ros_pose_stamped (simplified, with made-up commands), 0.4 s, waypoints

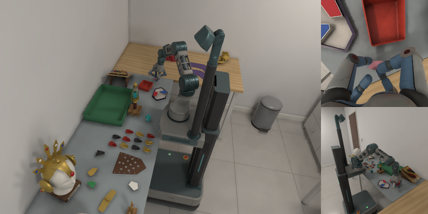R 312 -541 812, 15 2 -99, 37 -93 4, 22, tips 0 -21 157, 21 0 125, 0 20 157, -21 0 125. Base. Camera 62 1210 2034, 8 -75 -66, -98 -17 8
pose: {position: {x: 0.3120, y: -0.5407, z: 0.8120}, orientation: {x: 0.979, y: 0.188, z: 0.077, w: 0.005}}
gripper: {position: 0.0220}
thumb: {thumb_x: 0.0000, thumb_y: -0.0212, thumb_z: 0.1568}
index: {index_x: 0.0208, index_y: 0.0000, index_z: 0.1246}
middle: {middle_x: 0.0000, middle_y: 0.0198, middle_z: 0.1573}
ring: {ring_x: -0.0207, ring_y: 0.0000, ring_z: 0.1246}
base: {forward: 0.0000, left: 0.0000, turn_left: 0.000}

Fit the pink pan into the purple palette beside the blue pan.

pose: {position: {x: 0.2795, y: -0.4809, z: 0.8283}, orientation: {x: 0.987, y: -0.084, z: 0.079, w: 0.110}}
gripper: {position: 0.0071}
thumb: {thumb_x: 0.0000, thumb_y: -0.0170, thumb_z: 0.1548}
index: {index_x: 0.0208, index_y: 0.0000, index_z: 0.1245}
middle: {middle_x: 0.0000, middle_y: 0.0114, middle_z: 0.1533}
ring: {ring_x: -0.0211, ring_y: 0.0000, ring_z: 0.1246}
base: {forward: 0.0001, left: 0.0000, turn_left: 0.000}
